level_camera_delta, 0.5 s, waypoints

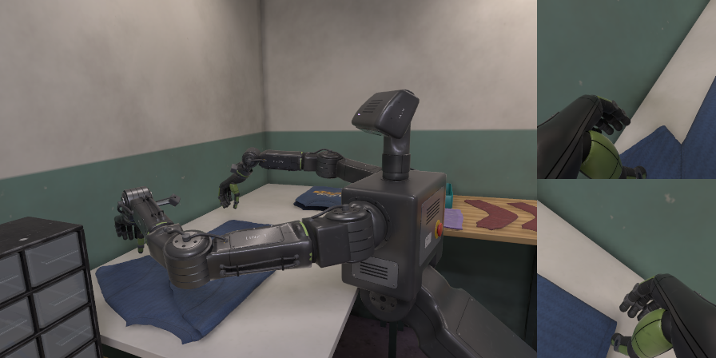R -170 381 1359, 0 100 0, -89 0 45, 30, tips 15 24 125, 21 70 125, 4 69 126, -13 70 122, -27 72 109. L -407 378 986, -14 97 22, 51 26 -82, 60, tips 15 -9 124, 21 -84 125, 4 -84 125, -13 -85 122, -28 -87 109. Base. Camera 461, -1 20 98, 100 4 0

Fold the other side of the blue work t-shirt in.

R500509500500500500501t500500499i500500500m500501499r500500500l500500500 L492501497497491497488t500493500i500506500m500506500r500506500l500505500 B500500500
